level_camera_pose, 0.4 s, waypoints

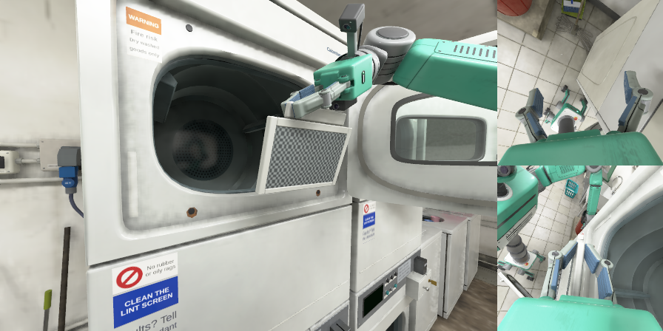R 70 -78 259, -81 52 -27, -46 -28 84, 12. L -486 468 264, -16 94 29, 37 -22 90, 116. Base. Head -17 2. Camera 1554, 0 4 100, 100 0 0
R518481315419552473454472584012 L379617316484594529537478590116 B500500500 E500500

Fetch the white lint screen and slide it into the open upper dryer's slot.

R518480314419552473454473584000 L379617315484595529537479590116 B507500498 E505500
